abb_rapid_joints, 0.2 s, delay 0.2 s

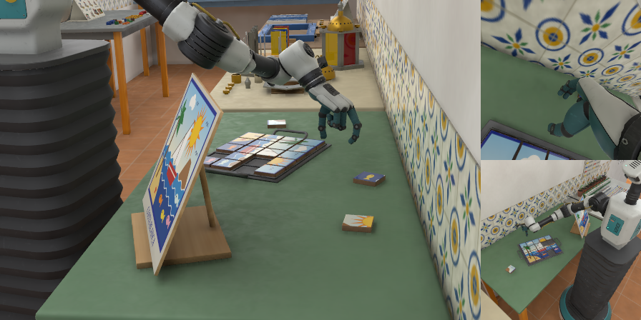R joints -10 53 74 18 -75 102, 263 -692 863, 0 0 -100, -24 -97 0, 64, tips 15 7 124, 24 86 125, 6 87 126, -10 40 66, -21 39 59. Torso joints 451. Base. Camera -1370 -1008 1341, 90 32 -31, 32 -95 -4
MoveAbsJ [-9.9,52.7,74.1,17.6,-75.0,102.2], vmax, fine, tool0;
g_MoveTo 64.3;
Set_thumb [15.4,7.2,124.3];
Set_index [24.0,86.3,125.4];
Set_middle [6.3,86.7,125.7];
Set_ring [-9.9,40.2,66.0];
Set_little [-21.1,39.4,59.3];
Set_torso [451.1];
Set_base [0.0,0.0,0.0];

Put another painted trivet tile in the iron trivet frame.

MoveAbsJ [-26.4,63.9,69.0,31.5,-59.9,107.5], vmax, fine, tool0;
g_MoveTo 64.4;
Set_thumb [15.5,7.2,124.4];
Set_index [24.0,86.5,125.4];
Set_ring [-9.9,40.1,65.9];
Set_little [-20.9,39.5,59.4];
Set_base [0.0,-0.1,0.0];
